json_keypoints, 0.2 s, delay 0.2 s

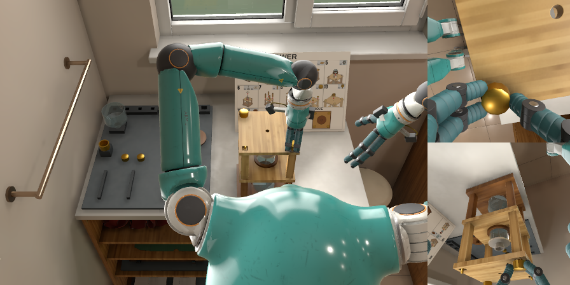R 328 -171 1133, 14 53 -84, -97 24 0, 126, tips 0 -75 146, 12 74 147, -12 74 147. L 334 -8 1108, 0 -2 -100, 99 -15 0, 19, tips 0 18 145, 12 -19 147, -12 -18 146. Base. Camera -471 95 1971, 67 10 -74, 11 -99 -4
{"right": {"points": [311.4, -234.9, 1233.5, 398.6, -189.1, 1133.4, 256.9, -153.7, 1132.7], "thumb": [0.0, -74.9, 145.6], "index": [11.5, 73.7, 146.7], "middle": [-11.5, 73.7, 146.7]}, "left": {"points": [334.5, -5.7, 1228.1, 353.3, -10.9, 1108.2, 315.0, -5.0, 1108.2], "thumb": [0.0, 17.6, 145.1], "index": [11.5, -18.8, 146.8], "middle": [-11.5, -17.8, 146.4]}, "base": [0.0, 0.0, 0.000]}

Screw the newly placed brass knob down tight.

{"right": {"points": [311.6, -234.8, 1233.4, 398.8, -189.0, 1133.2, 257.0, -153.6, 1132.6]}, "left": {"points": [336.8, -8.8, 1228.2, 340.0, -20.6, 1108.2, 328.7, 0.7, 1108.2], "thumb": [0.0, 5.5, 140.2], "index": [11.5, -7.5, 143.0], "middle": [-11.5, -9.5, 143.5]}, "base": [0.0, 0.1, 0.000]}
